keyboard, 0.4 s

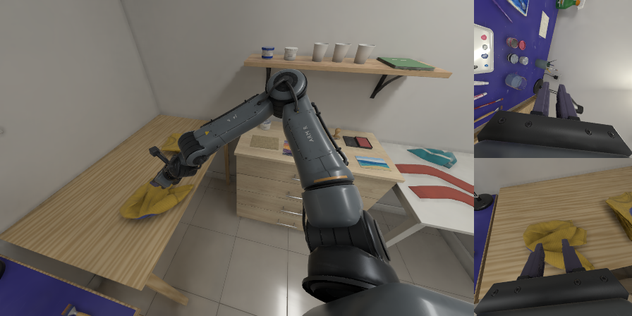R -311 478 406, -71 64 29, 31 -9 95, 36. L -464 383 -270, -91 41 8, -41 -91 4, 18. Base. Head -72 42. Camera 689, 0 67 74, 100 0 0

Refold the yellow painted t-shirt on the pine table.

R> a30 s38 q4 B 9 0 -4.3
